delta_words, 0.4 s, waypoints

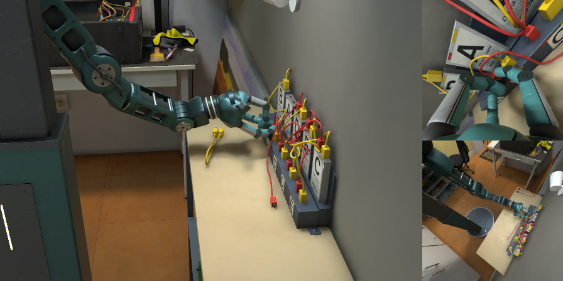R 159 613 1212, 90 42 10, -42 91 -3, 12, tips 0 15 120, 11 6 150, -13 7 150. Base. Camera 688, 0 48 88, 100 0 0

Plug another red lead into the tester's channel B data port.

R right 2 down 15 near 1 tipnear 1 tipleft 1 close 12t500500500i480489486m521488486 B500500500
